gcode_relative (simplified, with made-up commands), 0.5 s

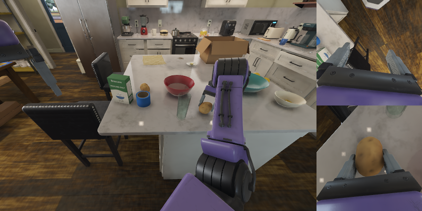R 263 -645 36, -6 58 -81, 99 11 1, 65. L 424 -14 358, 0 0 -100, 0 100 0, 94. Camera 109 -63 494, 53 -56 -64, -73 -69 0

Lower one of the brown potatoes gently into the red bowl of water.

T1 G91 G1 X36.0 Y-4.6 Z60.4 A-13.0 B-16.2 C28.8 S60.4
